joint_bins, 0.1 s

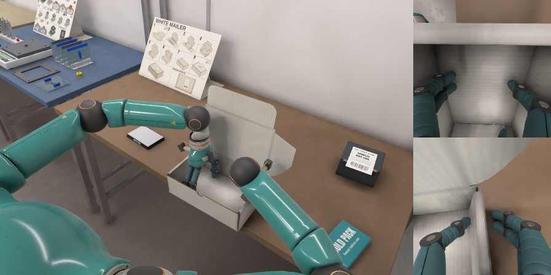R joints 82 84 -43 124 -116 81 -18, 559 -278 879, 54 -4 -84, -17 -98 -6, 37, tips 0 -28 145, 12 25 146, -12 26 146. L joints 125 25 -77 69 -79 86 62, 529 -105 870, -4 -12 -99, 99 -15 -2, 92, tips 0 55 146, 12 -54 147, -12 -54 146. Torso joints 354. Base. Camera -74 -439 1577, 70 38 -60, 48 -88 1

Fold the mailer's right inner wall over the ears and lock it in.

128 128 127 129 125 130 129 35 128 130 128 128 127 128 128 127 128 128 128 128 128 128 128 128 156 128 128 128 128 128 128 128 128 128 128 128 128 128
